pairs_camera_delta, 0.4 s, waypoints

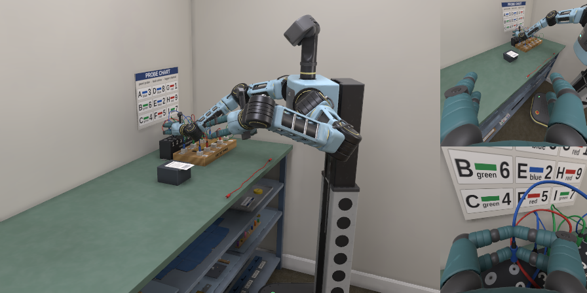R -285 -107 2215, -70 -15 70, 71 -20 67, 0, tips 19 -5 107, 19 6 107, -19 11 107, -19 -10 108. L 33 -53 1217, -30 14 94, 94 -9 32, 112, tips 19 66 131, 19 -66 131, -19 -66 131, -19 66 131. Base. Camera 685, 0 -96 -28

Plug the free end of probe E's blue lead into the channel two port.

R: position x=+0 y=-24 z=-7 thumb thumb_x=+0 thumb_y=+8 thumb_z=-7 index index_x=+0 index_y=-13 index_z=-11 middle middle_x=+0 middle_y=-14 middle_z=-12 ring ring_x=+0 ring_y=+15 ring_z=-12 | L: position x=+0 y=+0 z=+0 thumb thumb_x=+0 thumb_y=+0 thumb_z=+0 | base forward=+0 left=+0 turn_left=+0.0
